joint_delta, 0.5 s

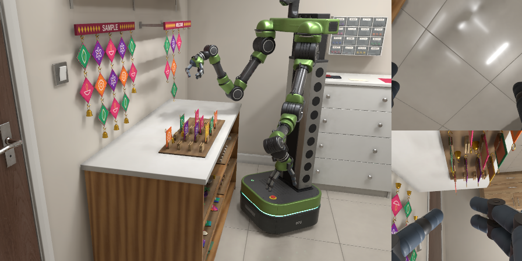R joints 1 28 126 9 -91 -121, 634 -123 1068, 45 65 -61, -83 56 -2, 30, tips 0 -24 146, 12 23 147, -12 23 146. L joints 41 32 52 -27 -114 -45, 442 594 633, 0 0 -100, -100 0 0, 126, tips 0 75 145, 12 -74 147, -12 -74 147. Torso joints 486. Base. Camera 1390 1824 1423, -35 -88 -32, -93 37 1

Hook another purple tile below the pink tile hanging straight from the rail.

R331555318318566538501t500500500i500500500m500500500 L500500500500500500500 B500500500
